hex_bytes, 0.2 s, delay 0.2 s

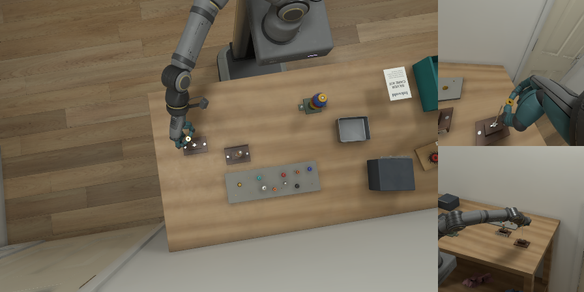R -98 872 115, 36 89 -28, -56 -3 -83, 5, tips 15 26 90, 15 51 92, 5 37 57. Base. Camera 1011, 0 99 11, 100 0 0

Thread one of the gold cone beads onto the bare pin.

80380483A800800800FBF800800800800800800800800800800800800
